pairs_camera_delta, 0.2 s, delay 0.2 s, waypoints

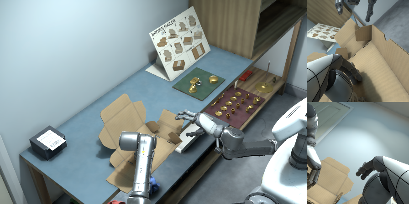R 136 110 1706, -77 16 61, -44 -83 -34, 86, tips 10 -1 134, 26 101 136, 7 101 135, -11 44 71. L -59 236 1699, -14 68 72, -45 60 -66, 38, tips 14 -23 134, 26 -78 135, 7 -77 135, -11 -43 71. Base. Camera 1289, -2 -77 -64

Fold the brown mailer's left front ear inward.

R: position x=-10 y=-5 z=-7 rotation rx=-4.7 ry=+11.0 rz=-14.0 grip=-13 thumb thumb_x=+2 thumb_y=+8 thumb_z=+0 index index_x=+0 index_y=-6 index_z=+0 middle middle_x=+0 middle_y=-8 middle_z=+0 ring ring_x=+1 ring_y=-1 ring_z=+0 | L: position x=+0 y=+11 z=+9 rotation rx=-1.3 ry=-0.3 rz=+0.4 grip=+8 thumb thumb_x=+0 thumb_y=-1 thumb_z=+0 index index_x=+3 index_y=-16 index_z=+2 middle middle_x=+0 middle_y=+0 middle_z=+0 ring ring_x=+0 ring_y=+0 ring_z=-2 | base forward=+0 left=+0 turn_left=+0.0
